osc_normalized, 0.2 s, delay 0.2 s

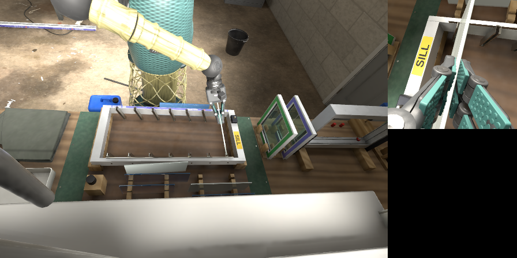R 588 322 962, 48 32 -81, 5 -94 -35, 5. Base. Camera 1126 93 1648, -56 13 -82, 2 99 15

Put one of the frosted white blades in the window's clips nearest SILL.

[0.012, 0.020, -0.051, 0.000, 0.000, 0.000, 1.00, 0.000, 0.000, 0.000]
